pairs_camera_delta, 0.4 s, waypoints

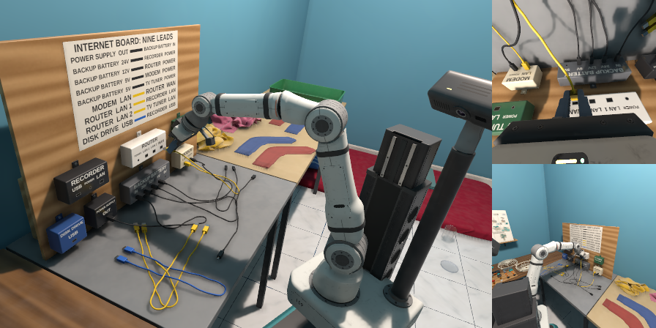R -256 -54 1140, -60 57 56, -40 39 -83, 14. Base. Camera 1457, 10 -88 -47

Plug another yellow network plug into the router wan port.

position x=-15 y=-5 z=+5 rotation rx=-0.2 ry=+0.2 rz=+0.5 grip=-14 | base forward=+0 left=+0 turn_left=+0.0
